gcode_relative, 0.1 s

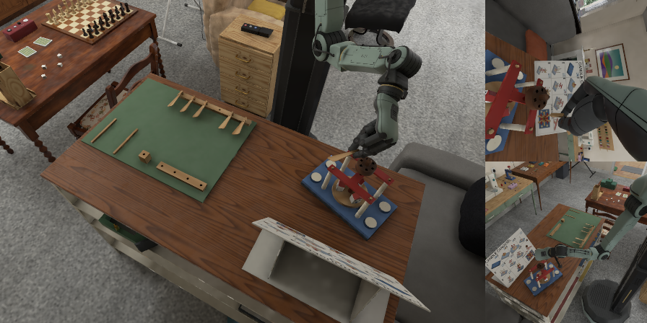R 604 305 1142, 38 -49 -78, 83 56 6, 0, tips 19 44 149, 22 66 150, 9 54 75, -14 51 67. Base. Camera 1226 194 1851, -53 -20 -82, -38 92 2

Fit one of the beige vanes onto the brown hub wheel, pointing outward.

G91 G1 X1.1 Y8.0 Z-2.9 A0.0 B0.0 C0.0 S0.3
